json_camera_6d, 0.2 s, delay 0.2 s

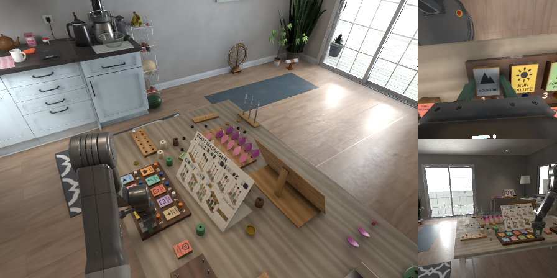R -279 392 1080, -3 76 65, -53 -56 63, 53. Base. Camera 1042, 3 -76 -65
{"arm": {"position": [-0.279, 0.392, 1.080], "rotation": [-0.845, 0.330, -0.421, -0.535, -0.560, 0.633], "gripper": 0.053}, "base": [0.000, 0.000, 0.000]}

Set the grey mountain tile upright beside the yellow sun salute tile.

{"arm": {"position": [-0.279, 0.393, 1.080], "rotation": [-0.844, 0.326, -0.425, -0.534, -0.564, 0.629], "gripper": 0.068}, "base": [0.000, 0.000, 0.000]}
